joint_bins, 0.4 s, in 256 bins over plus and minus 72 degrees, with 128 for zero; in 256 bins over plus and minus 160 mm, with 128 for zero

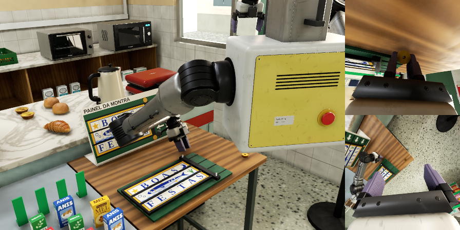R joints 113 23 -80 93 101 -104 72, 507 -60 544, 20 0 -98, 0 -100 0, 94. L joints 41 39 -59 87 80 -87 83, 464 211 31, -30 -31 -90, 72 -70 0, 25. Torso joints 424. Base. Camera -724 388 697, 92 -10 -39, -12 -99 -2

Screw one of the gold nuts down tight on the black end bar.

128 128 128 128 128 128 128 255 130 130 116 148 86 130 153 41 128 128 128 128
